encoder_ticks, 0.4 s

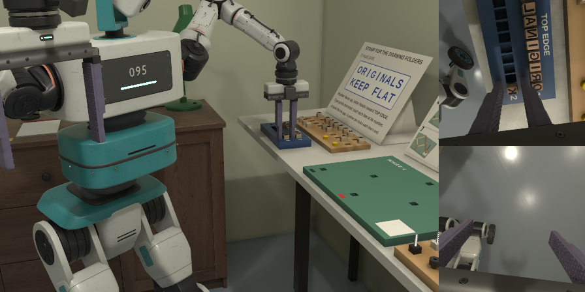R joints 152 52 -131 91 -55 102 -150, 417 -344 287, 0 0 -100, 0 -100 0, 128. L joints 47 132 -72 127 103 -62 -38, 177 522 38, 0 1 -100, 57 82 0, 30. Torso joints 304. Base. Camera 1031 -629 500, -67 67 -33, 71 70 -3
3783,2636,556,3089,1418,3207,339,128,2586,3550,1232,3497,3224,1344,1617,30,304,0,0,2048

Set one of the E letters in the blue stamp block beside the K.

3782,2634,556,3088,1418,3207,340,128,2586,3534,1283,3425,3270,1284,1568,30,304,0,0,2048
